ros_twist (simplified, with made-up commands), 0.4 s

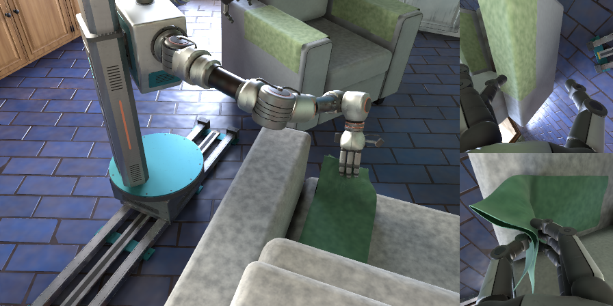R 498 -673 561, -20 -37 -91, -71 -59 40, 2, tips 0 -12 146, 23 0 144, 0 8 148, -23 2 146. L 578 301 754, 57 2 -82, -82 -1 -57, 100, tips 0 60 145, 23 -102 129, 0 -58 147, -23 -102 129. Base. Camera -278 -1344 1476, 33 67 -66, 90 -44 0

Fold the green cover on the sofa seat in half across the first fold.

right_twist: {linear: {x: -0.141, y: -0.117, z: 0.081}, angular: {x: 0.38, y: -0.42, z: 0.01}}
right_gripper: {position: 0.000}
right_thumb: {thumb_x: 0.000, thumb_y: 0.009, thumb_z: -0.005}
right_index: {index_x: 0.000, index_y: -0.005, index_z: -0.003}
right_middle: {middle_x: 0.000, middle_y: -0.002, middle_z: 0.000}
right_ring: {ring_x: 0.000, ring_y: -0.007, ring_z: -0.004}
left_twist: {linear: {x: 0.000, y: 0.000, z: 0.000}, angular: {x: 0.00, y: 0.00, z: 0.00}}
left_gripper: {position: 0.100}
left_thumb: {thumb_x: 0.000, thumb_y: 0.000, thumb_z: 0.000}
left_index: {index_x: 0.000, index_y: 0.000, index_z: 0.000}
left_middle: {middle_x: 0.000, middle_y: 0.000, middle_z: 0.000}
left_ring: {ring_x: 0.000, ring_y: 0.000, ring_z: 0.000}
cmd_vel: {linear: {x: 0.000, y: 0.000}, angular: {z: 0.000}}
